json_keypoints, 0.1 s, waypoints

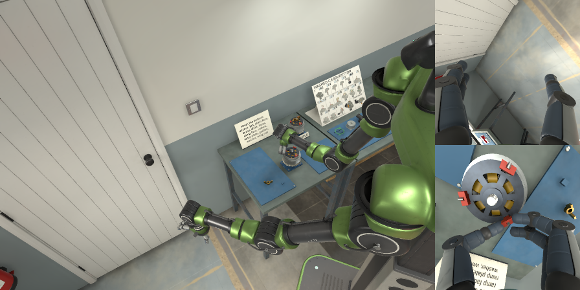R 484 -488 936, -2 4 -100, 5 100 4, 9, tips 0 -14 129, 12 15 130, -12 10 129. L 727 220 1018, 48 0 -88, -88 0 -48, 126, tips 0 75 145, 12 -74 147, -12 -74 147. Base. Camera 211 614 2184, 40 -58 -71, -89 -43 -15
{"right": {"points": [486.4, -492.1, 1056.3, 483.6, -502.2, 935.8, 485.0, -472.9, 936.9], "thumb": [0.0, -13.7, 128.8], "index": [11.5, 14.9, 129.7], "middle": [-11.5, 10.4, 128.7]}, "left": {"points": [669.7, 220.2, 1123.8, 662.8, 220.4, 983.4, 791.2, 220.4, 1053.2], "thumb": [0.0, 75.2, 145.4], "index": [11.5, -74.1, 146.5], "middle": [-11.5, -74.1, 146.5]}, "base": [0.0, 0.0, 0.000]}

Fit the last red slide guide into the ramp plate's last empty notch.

{"right": {"points": [486.1, -491.3, 1055.5, 484.0, -497.5, 935.3, 484.7, -477.5, 935.9], "thumb": [0.0, -10.6, 126.7], "index": [11.5, 9.3, 127.1], "middle": [-11.5, 10.3, 128.8]}, "left": {"points": [669.4, 219.9, 1123.3, 662.7, 220.0, 983.0, 791.0, 220.0, 1052.9]}, "base": [-0.5, -0.6, 0.000]}
